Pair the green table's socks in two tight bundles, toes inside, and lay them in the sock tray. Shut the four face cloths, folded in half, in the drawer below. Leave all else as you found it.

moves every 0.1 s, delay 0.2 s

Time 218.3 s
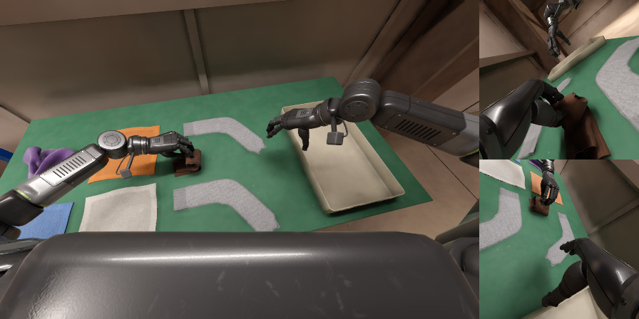C561 R539609328499600500410499545096t515485621i521607624m504609624r487609620l472607600e627559277 L451631328549586514417551476004t517461624i526441627m504442627r487449622l473448609e372585252 E500560

L488512496504497489500
L489513497503498490500e512522485
L492511497502499493500e513521488
L496508498501499496500
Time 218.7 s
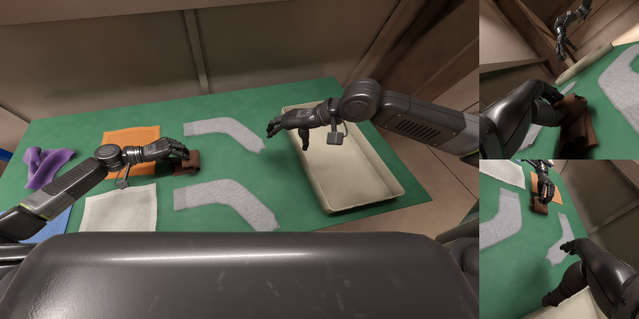C561 R539609328499600500410499545096t515485621i521607624m504609624r487609620l472607600e627560277 L447634326561577520427564476004t517460624i526441627m504442627r487450623l472449609e374590245 E500560

L499504499
hold
hold
hold
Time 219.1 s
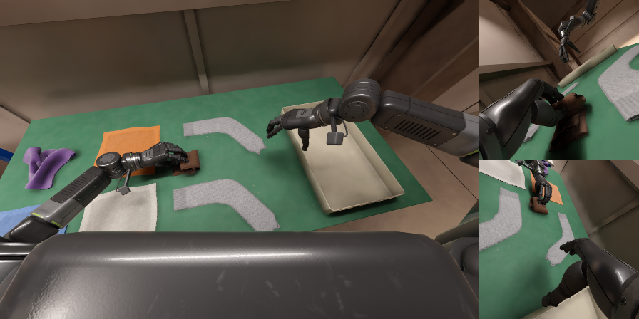C561 R539609328499600500410499545096t515485621i521607624m504609624r487609620l472607600e627560277 L445637325566572523432570476004t517460623i526440627m504442627r487450623l472449609e377596242 E500560

hold
L501499500t502469485i494522491m501513494r501501499l500499500
L501498501t500480492i494516494m501509496r501498499l500497500
L502498501t498498499i494505497m500501498r500493500l500492500
L502498501t498503500i494502498r500493499l500494500
L502498501t499509500i497497498m500495498r500492499l500492500
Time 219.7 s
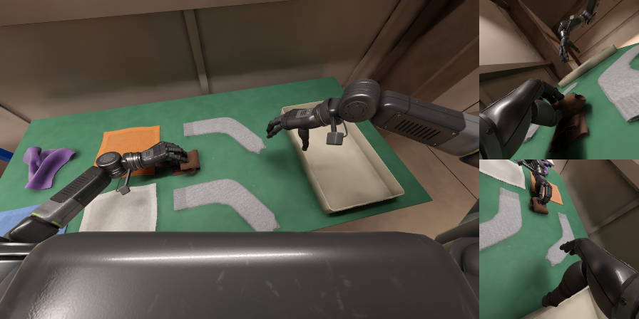C561 R539609328499600500410499545096t515485621i521607624m504609624r487609620l472607600e627560277 L445637326565572523432569476005t517461624i525440627m504441627r488448622l473447609e377596242 E500560

L502497501t499509500i498496499m500495499r500492500l500493500
Lt499508500i499496499m500495499l500493500
Lm500499500
Li501500500
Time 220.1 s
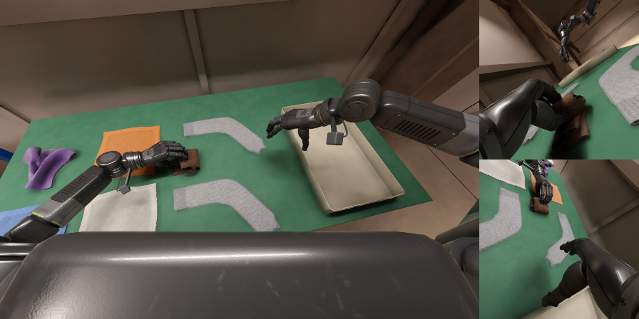C561 R539609328499600500410499545096t515485621i521607624m504609624r487609620l472607600e627560277 L446636326566572523432569476018t515470624i520437625m504436625r487437622l472437609e377596242 E500560

Lt500496499r500504500l500503500
Lt501488498i500504500m500501500
Lt502481495i499507498m500503499
Lt502483495i499507498m500504499
L501500501t501490497r500501500l500501500
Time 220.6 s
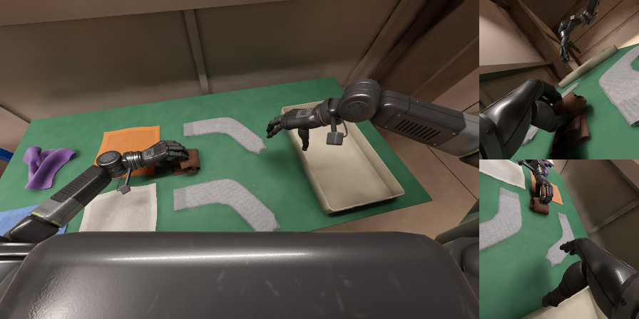C561 R539609328499600500410499545096t515485621i521607624m504609624r487609620l472607600e627560277 L446636326566572523432569476017t515468623i521437625m504436625r487439622l472437609e377596242 E500560

Lt501495499i500504499
Lt500498500i500503500m500501500r500502500l500502500
Lt500499500i500502500
Lt500501500i500501500
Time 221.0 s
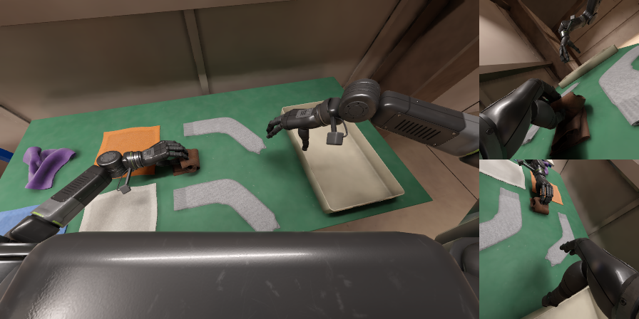C561 R539609328499600500410499545096t515485621i521607624m504609624r487609620l472607600e627560277 L446636326566572523432569476008t515462623i520438625m504438625r487440622l472439609e377596242 E500560

Lt500501501r500502499l500501500
L499498499r500501500
L496495498t500502500m500500501r500498500l500498500
L493492497t500504500i501500500r500496500l500496500e499499494
L489488497m500499500r500496500l500495500e498498492
L490487496500500501500t500508501i500494501m500495500r500492500l500492500
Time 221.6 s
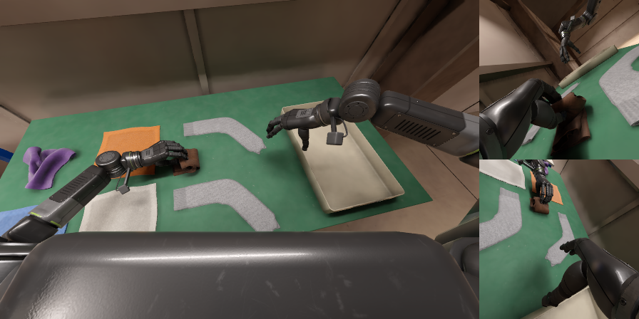C561 R539609328499600500410499545096t515485621i521607624m504609624r487609620l472607600e627560277 L445635326566572523432569476012t515466624i521438625m504438625r487441622l472439609e377595242 E500560

L492486497499500504500t500513500i500489500m500489499r500488500l500490500
L496486498497500508500t500516500i500485500m500486500r501489500l500487500
L498486500496500511500i500488500m500488500r500489500l501489500
L499487500495501513500r500492500l500492500
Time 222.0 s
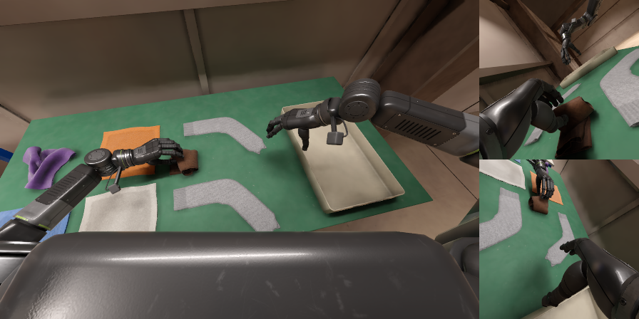C561 R539609328499600500410499545096t515485621i521607624m504609624r487609620l472607600e627560277 L442631324563574523430567476032t515477624i521430625m504430625r487430622l472428609e375593240 E500560

L499487500495501514500i500498500l500496500
L500487500495500514500
L501488500495500514500
L501489500495500514500
